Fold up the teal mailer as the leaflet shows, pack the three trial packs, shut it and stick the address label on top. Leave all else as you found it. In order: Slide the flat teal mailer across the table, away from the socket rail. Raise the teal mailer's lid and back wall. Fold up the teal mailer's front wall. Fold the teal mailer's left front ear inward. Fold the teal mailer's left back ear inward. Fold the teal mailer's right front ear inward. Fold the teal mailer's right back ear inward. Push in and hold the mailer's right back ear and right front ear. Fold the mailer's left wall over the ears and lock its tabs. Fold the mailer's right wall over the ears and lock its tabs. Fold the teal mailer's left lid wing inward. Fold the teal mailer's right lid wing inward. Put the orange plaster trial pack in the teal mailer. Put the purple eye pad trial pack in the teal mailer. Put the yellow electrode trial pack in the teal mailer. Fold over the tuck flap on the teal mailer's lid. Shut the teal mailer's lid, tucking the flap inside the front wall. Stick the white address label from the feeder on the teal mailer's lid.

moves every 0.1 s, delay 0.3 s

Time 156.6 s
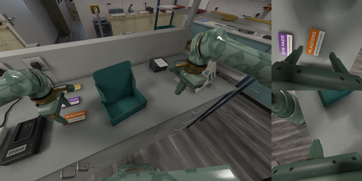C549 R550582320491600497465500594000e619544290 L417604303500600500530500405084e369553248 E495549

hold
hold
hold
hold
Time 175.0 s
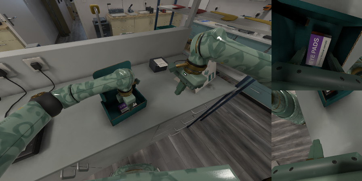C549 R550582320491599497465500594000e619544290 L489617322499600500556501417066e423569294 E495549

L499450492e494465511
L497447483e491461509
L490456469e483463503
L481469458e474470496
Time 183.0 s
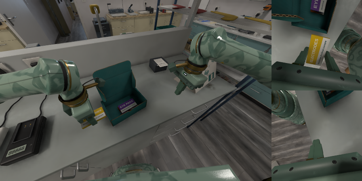C549 R550582320491600497465500594000e619544290 L460589293499600500556501417050e390546282 E495549

L541511542
L526525541e531529506
L512538537
L503544523
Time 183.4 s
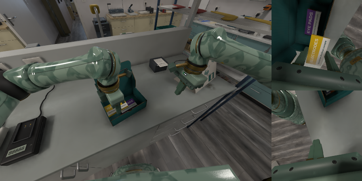C549 R550582320491600497465500594000e619544290 L482590306499600499556500417050e412547296 E495549

L501541511
L501530504502500499500
L501518501
L500508500
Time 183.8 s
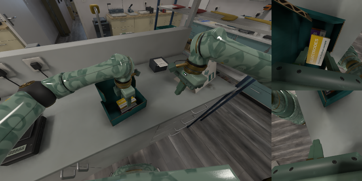C549 R550582320491600497465500594000e619544289 L489606321499600499556499417050e422563296 E495549

L500502499500499500513
L500500499
hold
hold
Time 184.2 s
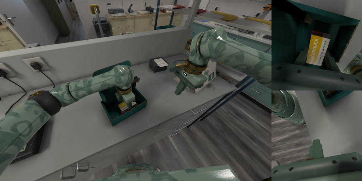C549 R550582320491600497465500594000e619544290 L489613322500600500556500417050e422567294 E495549

hold
hold
L500497500
L500484500e500492503
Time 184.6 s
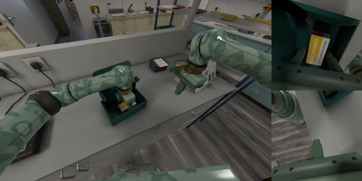C549 R550582320491599497465500594000e619544290 L489613322500600500556500417063e423567294 E495549

L500469498
L500457491
R499498501 L498454483
R493492507 L491462471
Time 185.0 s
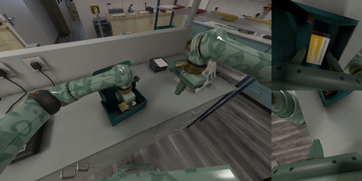C549 R550582320491599497465500594000e619544290 L489610322500600500557500418063e422566295 E495549

R485485516 L482474461e477476497
R477479524 L470486460e468488490
R472474529 L461494463499501500482e460494483
R470471531501498499500 L455498466e454497476
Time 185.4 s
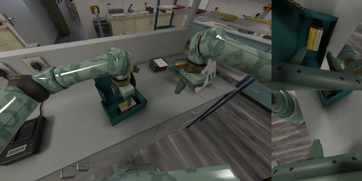C549 R548580322490599497465500594000e615543293 L486592313500600501556501417063e415549297 E495549

R469470531501496499500 L454500469499500499480e453500470
R467470528501496499500 L454502474500502494500e446511457
R465471524502496498500 L454504481501506489484e443522442
R461471517502495498500 L453506492503507483500e443527423
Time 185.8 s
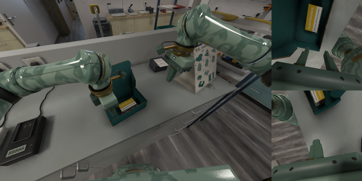C549 R538570333491600496464500593000e604537301 L473589299501600501556501417045e402547291 E495549

R458471511502495498500 L454508504505508480487
R456474504502496499500 L457511517509507481500
R455477498502496499500 L463514528512507482500
R453482494502495499500 L473517538512507482500
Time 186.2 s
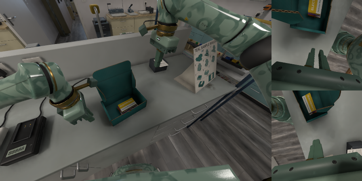C549 R523558343494600497457500590000e586527309 L453590292517598503550494414013e378555266 E495549

R451488491501495498500 L483519545511507481500
R450494488501496498500 L498521547510507481500
R451497486502496499500 L513521546509507481500
R454500485502495499500 L530518541509508481500
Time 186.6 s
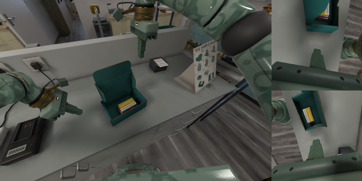C549 R501547342497600498450500587000e560516311 L436597305548587514537495407000e368559239 E495549

R457501485501495499500 L541515534509507482500
R464502487 L543512526506504488500
R472502490 L540510519503502495500
R485501494 L533507513
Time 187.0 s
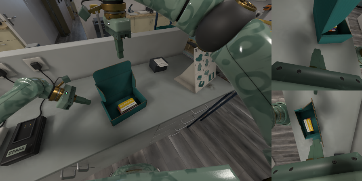C549 R483546337500600500446500584000e546514308 L441605321569570517527497404000e375572245 E495549

R495500498 L525504507
L515501503
hold
hold
